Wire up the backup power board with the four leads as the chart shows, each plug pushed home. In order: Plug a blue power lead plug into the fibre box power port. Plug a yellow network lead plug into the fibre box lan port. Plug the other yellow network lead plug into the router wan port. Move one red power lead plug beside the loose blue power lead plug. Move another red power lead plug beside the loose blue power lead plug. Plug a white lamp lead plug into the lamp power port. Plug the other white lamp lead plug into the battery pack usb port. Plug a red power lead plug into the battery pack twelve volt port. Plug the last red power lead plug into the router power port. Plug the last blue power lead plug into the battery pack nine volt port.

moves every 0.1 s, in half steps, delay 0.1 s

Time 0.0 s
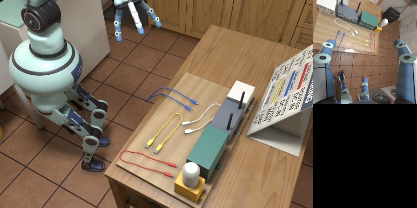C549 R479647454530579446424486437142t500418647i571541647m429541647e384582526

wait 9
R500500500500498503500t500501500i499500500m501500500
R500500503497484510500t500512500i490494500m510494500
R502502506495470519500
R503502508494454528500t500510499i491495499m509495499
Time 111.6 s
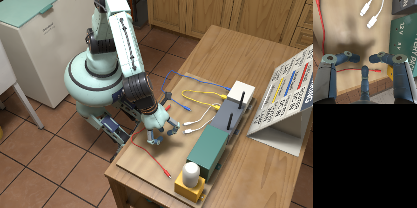C549 R496721397531595490525482405025t500479633i517510632m482511633e456634482

R499512422493564488500
R501522420494560487500
R500534426494552487500
R500540446495530491500
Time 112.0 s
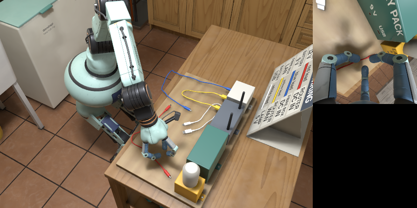C549 R496724379530591473478479405025t500479633i517510632m482511633e457639475

R501538469
R500522487497502500500
hold
R501502502
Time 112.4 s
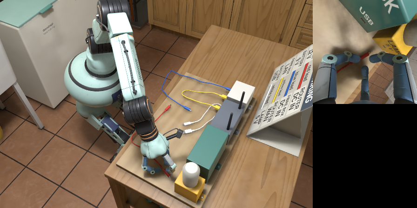C549 R496730373530590469468478408025t500479633i517510632m482511633e458642471

hold
hold
hold
Ri496497501
Ri493496496
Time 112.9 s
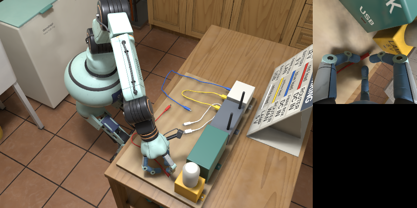C549 R496730373530590468468478408025t500479633i517510632m482511633e458642472

Ri492495495
Ri492496494
Ri493496494
Ri493496494
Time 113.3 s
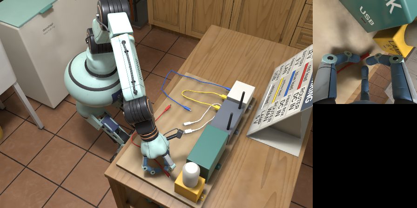C549 R496730373530590468468478408019t500479633i509505628m482511633e458642472

Ri493496493
Ri494496493
Ri494496493
Ri494497493
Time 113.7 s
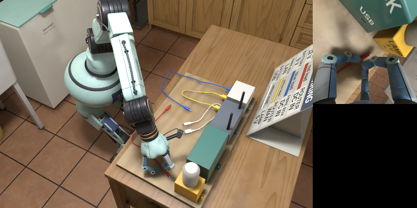C549 R496730373530590468468478408012t500479633i501501620m482511633e458642472

Ri494497492
Ri495497492
Ri495497493
R500502500500502500500i496497494
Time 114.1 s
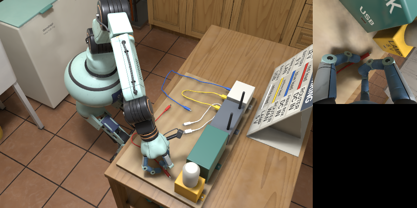C549 R496730373530590468468478408017t500479633i494496610m482511633e458642472

R501506502502506499500i496498495
R502510503502508499500i496498495
R501510502499508498500i496498495
R501508502i496498495
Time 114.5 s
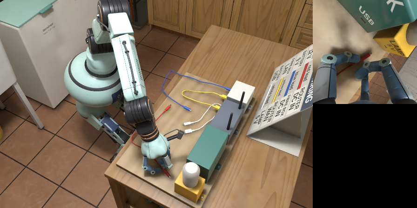C549 R496732373529590468465479409020t500479633i489494604m482511633e458642472

R500508500i496498495
R500508500i496498495
R500508500i497498495
R500506500
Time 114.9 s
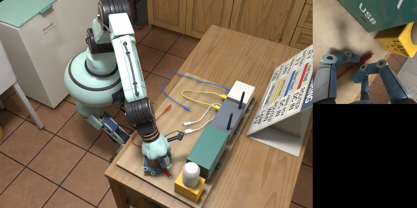C549 R496733373529590467463478410024t500479633i484491598m482511633e458642472

R500504500i499499498
R500504500
R500504500
R500504500
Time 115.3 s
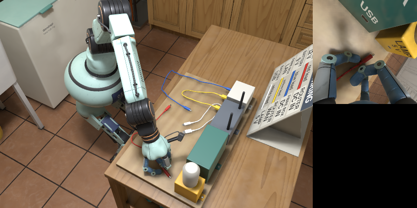C549 R496734373529590466463478410025t500479633i483490595m482511633e459642471

R500504500
R500504500
R500500500
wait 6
R500498500
hold
hold
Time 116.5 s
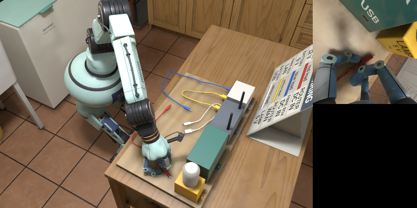C549 R496735373529590466463478410025t500479633i483490595m482511633e459643471

hold
Rt500504505m504497501
hold
Rt500505504m504497501
Rt500506503m504497501
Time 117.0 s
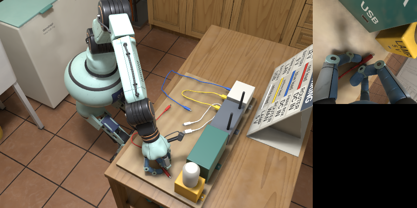C549 R496734374529590467463478410019t500484637i483490595m486508634e458642471

Rt500506502m505497501
Rt500508501m505497500
R499504498t500510498m506497499
Rt500513494m506497498
